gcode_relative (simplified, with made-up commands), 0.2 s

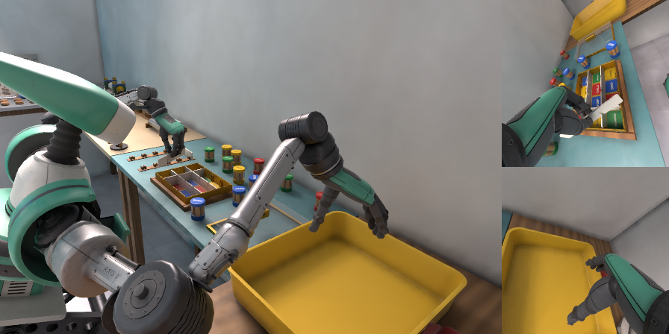R 550 -471 189, 0 0 -100, 87 -50 0, 96, tips 15 -12 123, 21 106 124, 4 106 125, -13 107 122, -28 104 102. L 491 251 105, 0 1 -100, -51 86 1, 0, tips 15 -40 125, 24 -54 125, 7 -54 126, -10 -42 56, -22 -42 51. Base. Camera 81 -819 541, 53 75 -39, 83 -56 4

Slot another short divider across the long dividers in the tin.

T2 G91 G1 X8.7 Y-23.9 Z-0.4 A0.3 B-0.2 C-8.2 S0.4
